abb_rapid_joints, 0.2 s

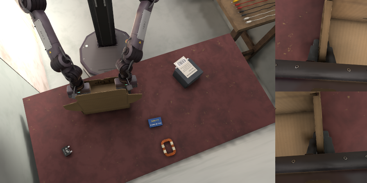R joints 42 12 -52 39 -28 -37 66, 647 -148 842, 40 1 -92, 3 -100 0, 10. L joints 44 6 -58 37 -27 -40 77, 637 92 842, 39 1 -92, 5 -100 1, 10. Torso joints 916. Base. Camera 1031 51 1975, -34 8 -94, 15 99 3
T_ROB_R: MoveAbsJ [41.8,12.0,-52.3,39.2,-28.0,-37.3,66.2], vmax, fine, tool0;
T_ROB_R: g_MoveTo 9.6;
T_ROB_L: MoveAbsJ [43.6,6.5,-58.5,37.3,-27.1,-40.3,77.2], vmax, fine, tool0;
T_ROB_L: g_MoveTo 10.0;
Set_torso [916.2];
Set_base [0.0,0.0,0.0];

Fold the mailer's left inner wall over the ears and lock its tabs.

T_ROB_R: MoveAbsJ [41.8,11.7,-52.7,39.0,-26.6,-36.8,65.9], vmax, fine, tool0;
T_ROB_R: g_MoveTo 8.2;
T_ROB_L: MoveAbsJ [45.2,4.9,-58.9,33.2,-26.0,-38.2,75.1], vmax, fine, tool0;
T_ROB_L: g_MoveTo 9.0;
Set_base [0.1,-0.1,0.0];
